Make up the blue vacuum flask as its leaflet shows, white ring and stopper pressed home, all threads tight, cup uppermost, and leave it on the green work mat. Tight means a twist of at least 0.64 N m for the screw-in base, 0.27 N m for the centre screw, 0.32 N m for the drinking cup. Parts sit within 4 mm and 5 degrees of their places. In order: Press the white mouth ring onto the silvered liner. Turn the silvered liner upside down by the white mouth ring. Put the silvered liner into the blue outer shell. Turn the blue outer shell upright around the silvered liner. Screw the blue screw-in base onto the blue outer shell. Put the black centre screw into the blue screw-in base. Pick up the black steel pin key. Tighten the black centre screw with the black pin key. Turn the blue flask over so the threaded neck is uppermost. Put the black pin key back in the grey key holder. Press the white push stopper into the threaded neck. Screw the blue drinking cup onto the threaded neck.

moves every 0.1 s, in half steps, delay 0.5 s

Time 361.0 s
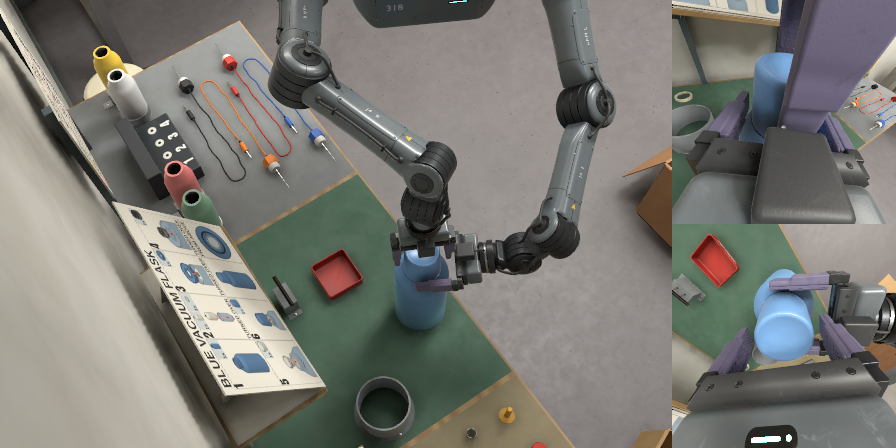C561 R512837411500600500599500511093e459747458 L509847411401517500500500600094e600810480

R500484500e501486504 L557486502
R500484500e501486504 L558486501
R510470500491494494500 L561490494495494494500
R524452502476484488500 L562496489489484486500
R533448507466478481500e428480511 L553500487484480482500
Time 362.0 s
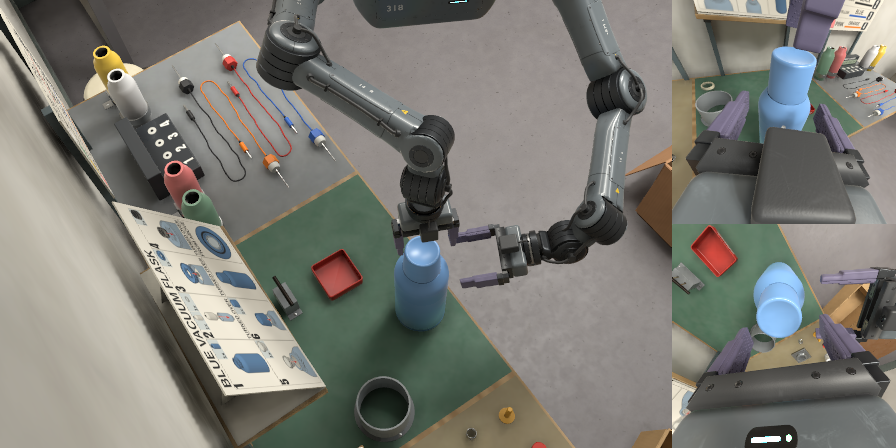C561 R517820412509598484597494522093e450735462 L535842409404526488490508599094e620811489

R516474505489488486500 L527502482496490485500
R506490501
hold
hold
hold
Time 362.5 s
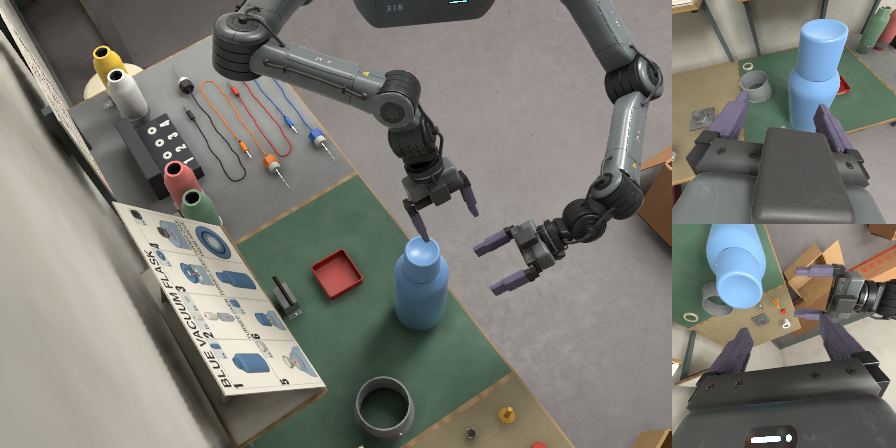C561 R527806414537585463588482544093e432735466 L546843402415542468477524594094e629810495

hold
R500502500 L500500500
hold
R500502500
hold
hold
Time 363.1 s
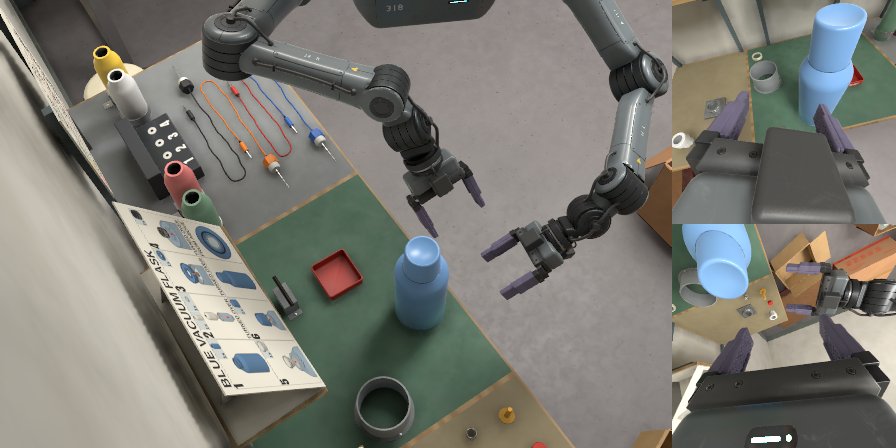C561 R528804414542582462585479548093e431736466 L548843401418545465475527593094e629810495

hold
hold
hold
hold
hold
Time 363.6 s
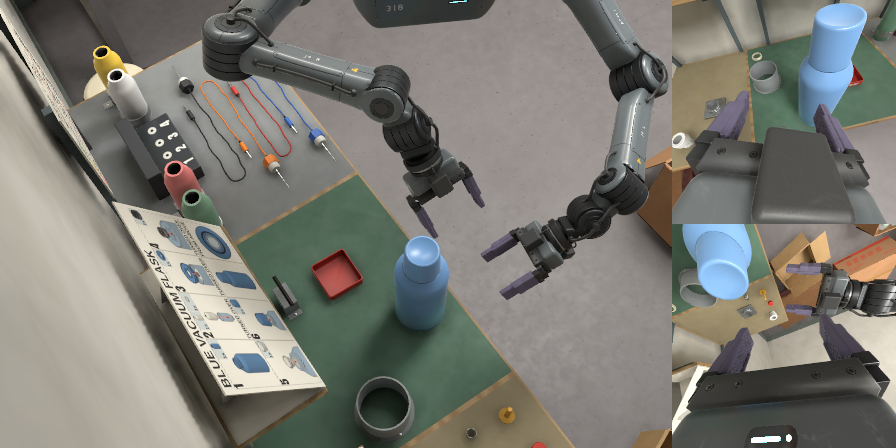C561 R528805414541582462585479548093e431736466 L548843401418545465475527593094e629810495

hold
hold
hold
hold
hold
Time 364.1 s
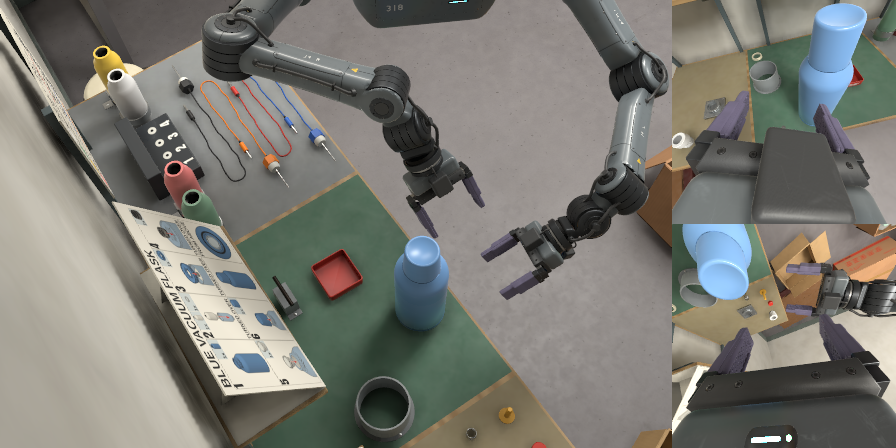C561 R528805414541583462585479548093e431736466 L548843401418545465475527593094e629810495

done
